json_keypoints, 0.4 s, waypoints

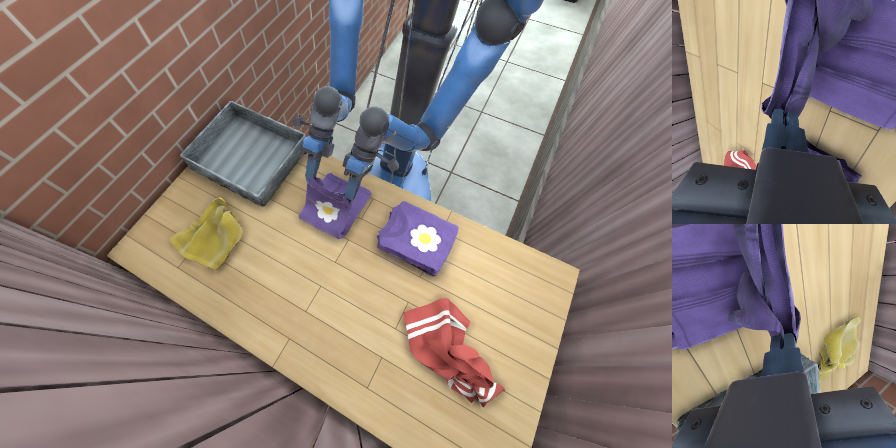R 522 -90 165, 54 0 -84, 84 0 54, 2. L 525 51 164, 54 0 -84, -84 0 -54, 4. Base. Camera 938 270 977, -34 -23 -91, -50 86 -3
{"right": {"points": [457.6, -90.2, 265.7, 513.2, -90.0, 158.8, 531.8, -89.9, 170.8]}, "left": {"points": [460.5, 51.4, 265.7, 514.6, 51.5, 157.9, 534.9, 51.4, 170.8]}, "base": [0.0, 0.0, 0.000]}

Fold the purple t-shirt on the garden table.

{"right": {"points": [464.9, -90.2, 262.3, 520.6, -90.0, 155.5, 537.5, -89.9, 166.2]}, "left": {"points": [467.7, 51.4, 262.3, 520.2, 51.5, 153.6, 542.2, 51.4, 167.4]}, "base": [2.1, 0.0, -0.001]}
